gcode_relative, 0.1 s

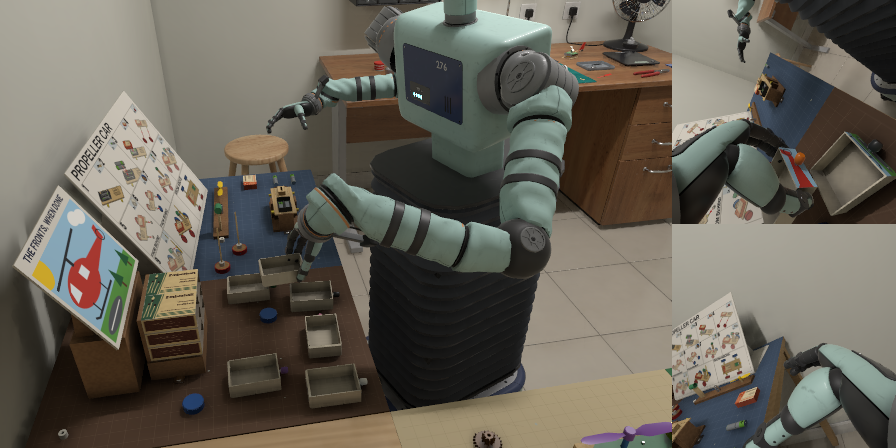R 244 -421 91, 55 78 -30, 80 -59 -5, 81, tips 13 -10 103, 18 89 104, 3 90 105. L 504 142 71, 33 -9 -94, 27 96 0, 47, tips 13 -9 105, 18 -68 105, 4 -69 105. Base. Camera 843 856 637, -43 -74 -52, -86 51 -1

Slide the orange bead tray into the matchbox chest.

T2 G91 G1 X19.3 Y10.1 Z2.1 A0.0 B-0.1 C-1.3 S32.1
